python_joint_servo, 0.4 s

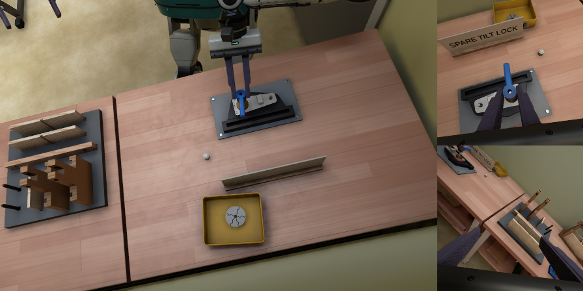R joints -11 53 73 128 -73 101 -41, 333 -396 236, 71 44 -54, 69 -60 42, 128. L joints 98 55 -86 133 -112 94 89, 453 225 107, 52 11 -85, 22 -98 0, 27. Torso joints 249. Base. Camera 867 346 867, -31 -19 -93, -17 97 -14
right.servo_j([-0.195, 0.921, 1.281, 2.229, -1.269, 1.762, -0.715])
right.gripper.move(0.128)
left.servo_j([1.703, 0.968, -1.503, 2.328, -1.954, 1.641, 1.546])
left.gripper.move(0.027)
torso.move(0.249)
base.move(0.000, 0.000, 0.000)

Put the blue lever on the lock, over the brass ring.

right.servo_j([-0.194, 0.925, 1.282, 2.228, -1.267, 1.762, -0.713])
left.servo_j([1.675, 0.971, -1.577, 2.340, -2.030, 1.593, 1.577])
left.gripper.move(0.046)
torso.move(0.248)
